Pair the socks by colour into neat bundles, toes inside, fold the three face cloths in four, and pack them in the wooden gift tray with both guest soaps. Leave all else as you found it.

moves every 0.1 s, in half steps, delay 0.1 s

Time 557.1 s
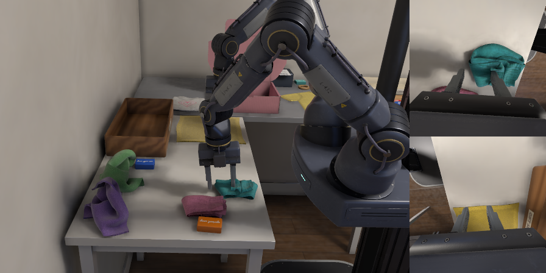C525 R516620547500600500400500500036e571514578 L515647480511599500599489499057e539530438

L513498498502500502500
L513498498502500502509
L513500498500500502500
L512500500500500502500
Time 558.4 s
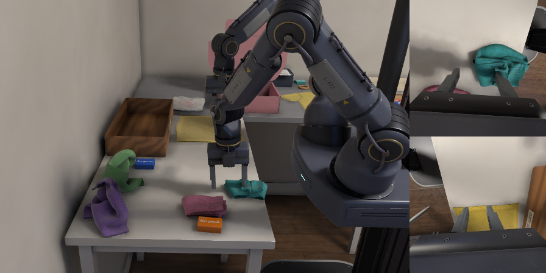C525 R516620547500600500400500500036e571514578 L520647479507600500600493499074e542527439

L506494499500500518483
L508496500500500520500
L511498498500500520467
L513498498500500518500
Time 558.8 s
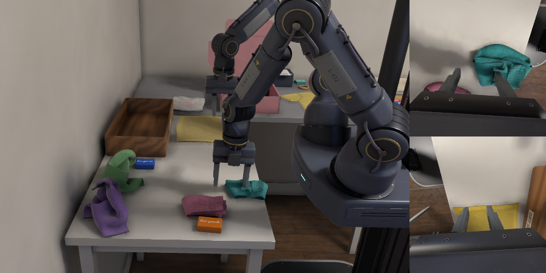C525 R516620547500600500400500500036e571514578 L521646479495600500600506499062e547522443

L516498499499500516478
L518500500499500514500
L518502500500500510491
L515502499501500506500
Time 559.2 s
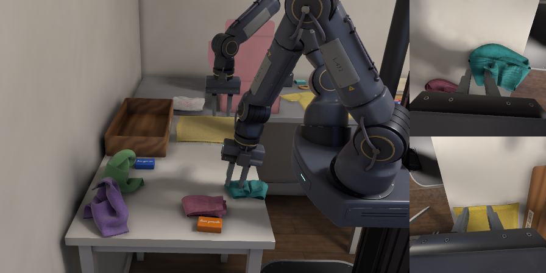C525 R516620547500600500400500500036e571514578 L524646480482598500598518498026e553518452

L511502498499500504500
L509502498500500502500
L504500499
hold
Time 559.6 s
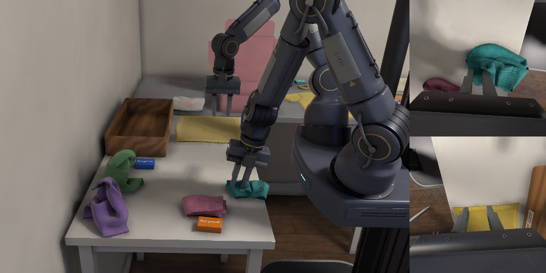C525 R516620547500600500400500500036e571514578 L526647479479598500598521498018e556516457

hold
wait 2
L500502498
hold
L501502496
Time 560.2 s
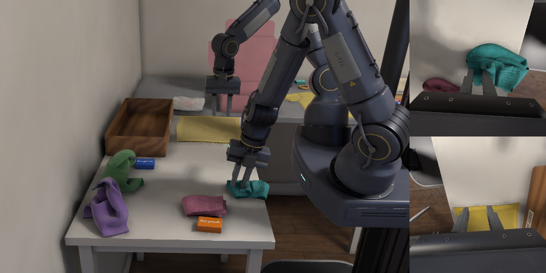C525 R516620547500600500400500500036e571514578 L526647479479598500598521498018e556516457

L502500492
L501502486
L500502480
L500502471
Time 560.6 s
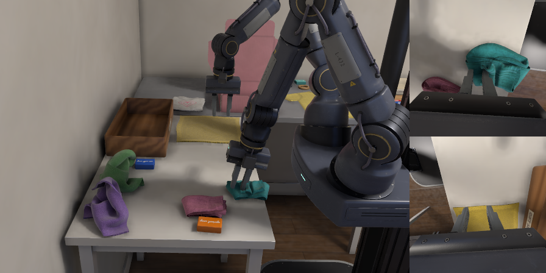C525 R516620547500600500400500500036e571514578 L526647478479598500598521498018e556517457

L499500463
L498500459
L496500458
L498500457
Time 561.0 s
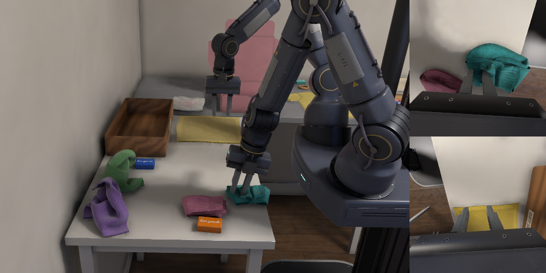C525 R516620547500600500400500500036e571514578 L525648471479598500598521498018e556516453

L499500455
L498500457
L498500461
L497500463
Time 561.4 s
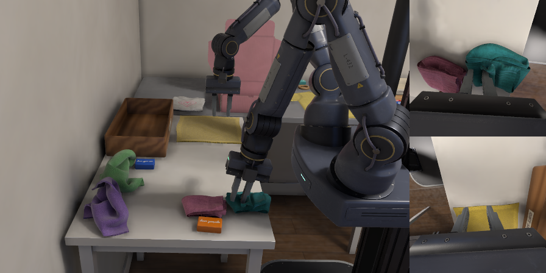C525 R516620547500600500400500500036e571514578 L524648462479598500598521498018e556516448

L498500467
L499500473
L500500482
L500500488
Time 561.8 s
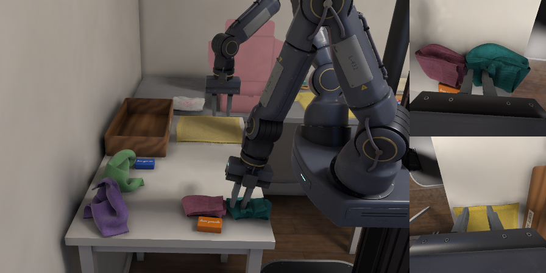C525 R516620547500600500400500500036e571514578 L524648456479598500598521499018e556516443

hold
hold
hold
hold
hold
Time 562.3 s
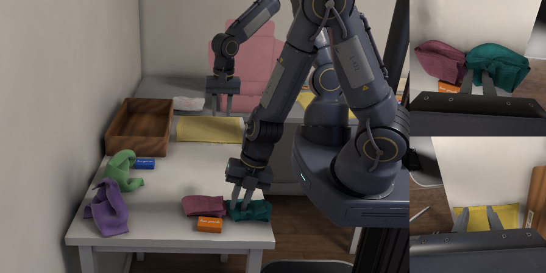C525 R516620547500600500400500500036e571514578 L524648454479598500598521498018e556516441

R502500502 L502492500
R503500507 L502478500500500498504
R505500513 L502458500499500496500
R508502522 L503444507500500492509
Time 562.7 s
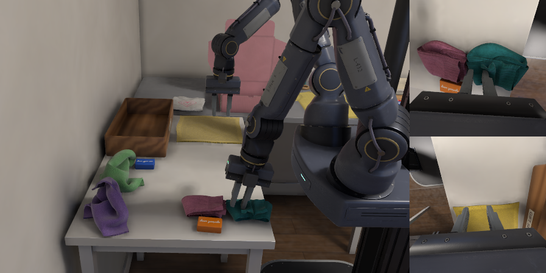C525 R516620548500600500400500500036e571514578 L524645454480598500598520499018e558515438

R511510537 L503442533500500488500
R511516547 L502452560501498486504
R511518547 L500466582501498486500
R508518540 L498476589500498488500
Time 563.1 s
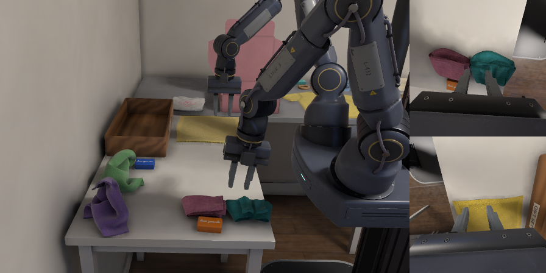C525 R517623556500600500400500500036e573514580 L524634463489599500599511499031e564513429

R509516536 L498486589500498490500
R507516534500500500503 L498490589500498492504
R509516535 L498494591
R507516534 L498496591501500496500
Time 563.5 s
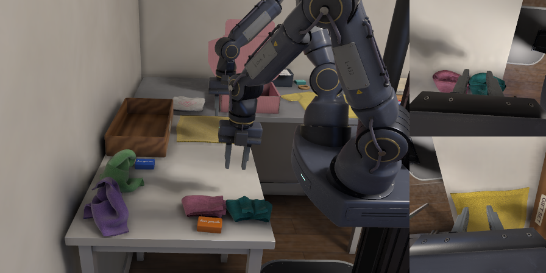C525 R519626564500600500400500500036e574515582 L523631482496600499600504500035e558515437

R509514535 L500500592
R507514534 L500500592500500498504
R507516534e501510516 L500502590500500498500
R507514534 L499504587
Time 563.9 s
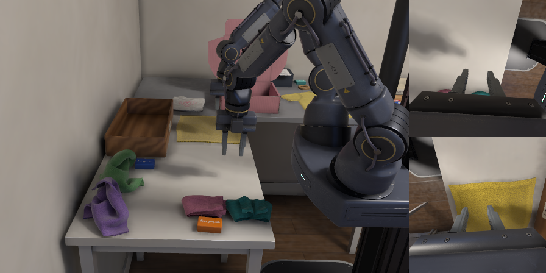C525 R520630571500600500400500500039e575516584 L523631501498600499600502501039e552519449

R508514532 L498508589502500498500
R506512530 L501508588
R505512526 L501510578500500498500
R506510522 L501510567
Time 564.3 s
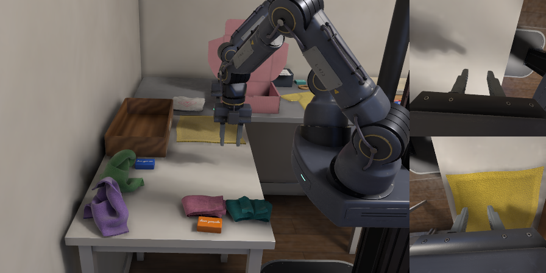C525 R521633578500600500400500500039e575517586 L522633520499600500600501501039e548524462

R505506513 L501508547
R503502507 L502506529
R502500502 L502502513
hold
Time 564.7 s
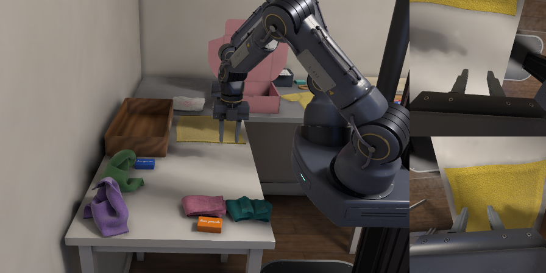C525 R522635581500600500400500500039e575518588 L522635529500600499600500501039e546529471

hold
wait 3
L501498496
hold
hold
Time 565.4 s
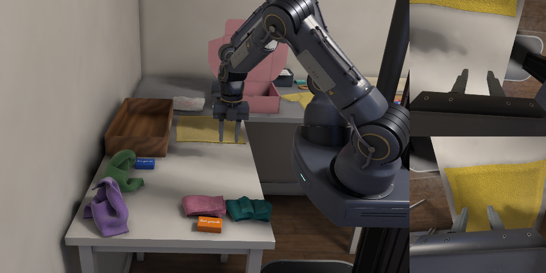C525 R522635581500600500400500500039e574518588 L522635529500600499600500501039e546529471

hold
B501496500
B505486500
B510471500
B515457500
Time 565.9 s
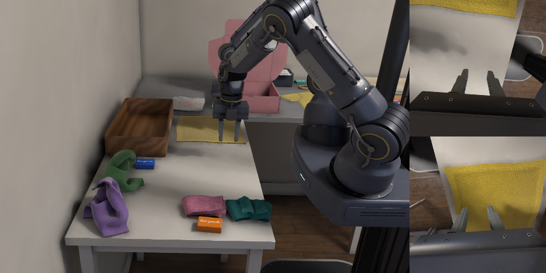C525 R521634583500600500400500500039e574518590 L521635530500600500600500501039e545529473

B518448500
B519445500
B517449500
B514457500
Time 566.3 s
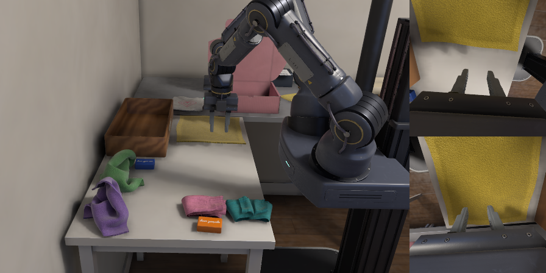C525 R513635604500600500400500500039e566518610 L514635551500600499600500501039e538529493

B511469500
B506485500
hold
hold
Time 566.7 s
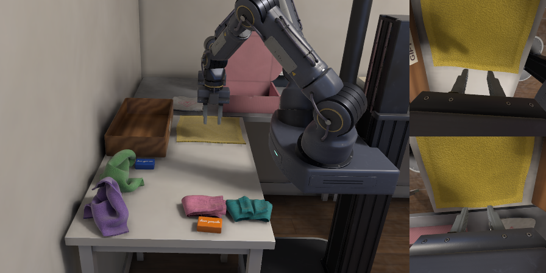C525 R509635617500600499400500500039e562518623 L509635565500600499600500501039e533529506

hold
hold
hold
hold
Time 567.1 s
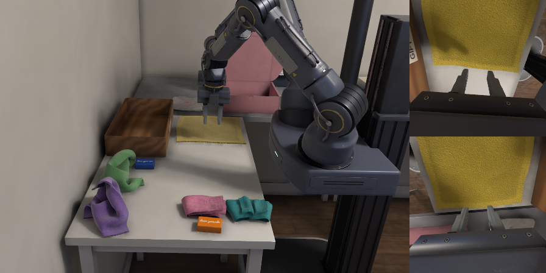C525 R509635616500600500400500500039e562518623 L509635564500600499600500501039e533529506

hold
R502506498 L502506498
R502516500 L502516498
R502532502 L500534498
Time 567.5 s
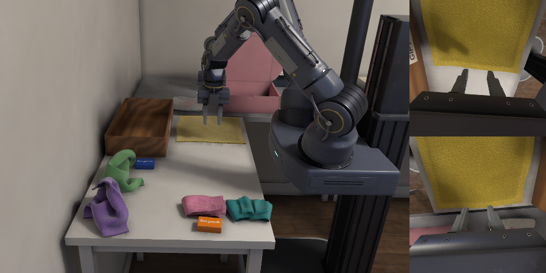C525 R509636617500600500400500500039e561518623 L509636564500600500600500501039e533529506

R502544502 L500546500
R500552502 L500552500
R500550502 L500548498
R502538502 L502538498502500500500
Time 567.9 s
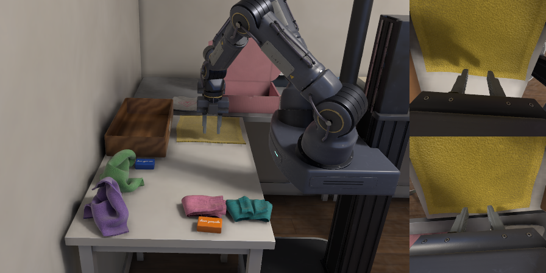C525 R509645617500600500400500500039e555523625 L509645564500600499600500501039e531533510

R502524500 L502526498
hold
L502502498
hold
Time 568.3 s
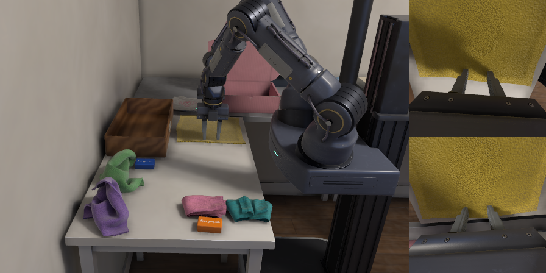C525 R509650618500600500400500500039e551526627 L509650564500600500600500501039e529536512

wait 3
R502500498 L500500498
R502502498 L500502498
R502504498 L500504498
R500504498 L502506498
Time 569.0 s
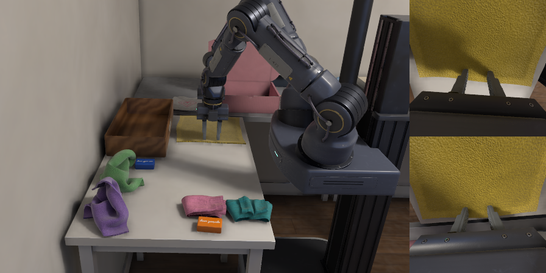C525 R509650618500600500400500500039e551526627 L509650564500600500600500500039e529537512

R500504498 L502506498
R502504498 L502506498
hold
hold
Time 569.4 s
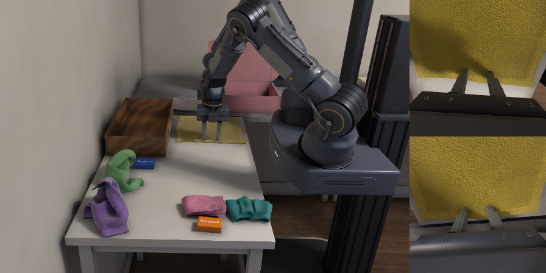C525 R509651618500600500400500500039e550526627 L509651564500600500600500501039e529537512

R502504498500500498495 L502506498500500500495
hold
R502504498500500500500 L502504498
hold
R502502498
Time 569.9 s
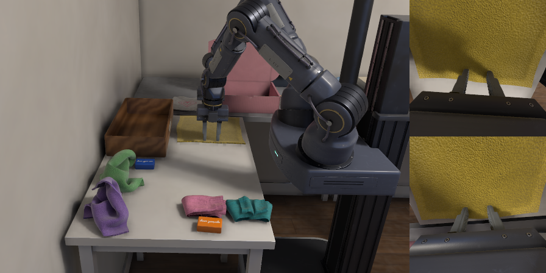C525 R509651618500600500400500500035e550527627 L509651564500600500600500501034e529537512

hold
R502504498500500500495 L500504498500500500495
hold
hold
